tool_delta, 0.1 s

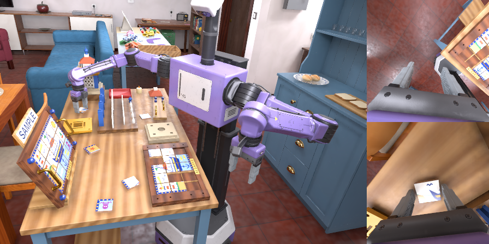R -572 714 1420, 0 100 0, 32 0 95, 67. L 228 541 671, 0 100 0, -69 0 73, 67. Base. Camera 733, 3 48 88, 100 -6 0

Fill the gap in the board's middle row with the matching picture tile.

R499500500500500500500 L500500500 B500500500
